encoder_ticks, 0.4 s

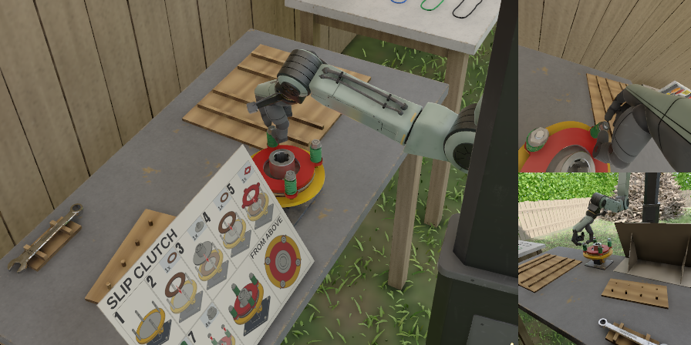R joints -82 11 91 -23 -74 40, 225 549 140, 0 -1 -100, 74 67 -1, 13, tips 22 34 128, 23 79 131, 8 52 88, -13 48 79. Torso joints 833. Base. Camera -866 82 1149, 66 31 -69, 37 -93 -6
1120,2177,3082,1781,1209,2507,13,22,34,128,23,79,131,8,52,88,-13,48,79,833,0,0,2048

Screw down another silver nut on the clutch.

1205,2156,3108,2018,1301,2101,11,22,35,129,23,78,131,8,52,89,-13,48,79,833,0,0,2048
